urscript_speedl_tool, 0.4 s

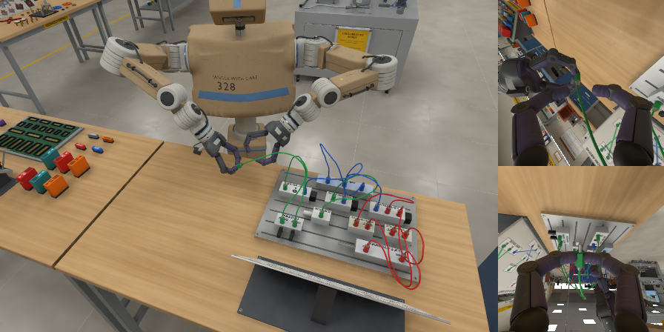R -63 690 738, 60 79 -16, 26 0 97, 7, tips 0 -13 129, 0 10 130. L -19 659 755, -76 59 -28, 64 75 -15, 31, tips 0 24 130, 0 -23 130. Base. Camera 871, -3 68 73, 100 4 0

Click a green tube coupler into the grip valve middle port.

speedl(in_tool([0.000, 0.001, -0.001, 0.00, 0.00, 0.00]), a=5) # right
rq_move(255) # right
set_thumb([0.000, 0.000, 0.000]) # right
set_index([0.000, 0.000, 0.000]) # right
speedl(in_tool([-0.012, -0.010, 0.034, 0.04, 0.01, 0.01]), a=5) # left
rq_move(192) # left
set_thumb([0.000, 0.000, 0.000]) # left
set_index([0.000, 0.000, 0.000]) # left
set_base([0.000, 0.000, 0.000])
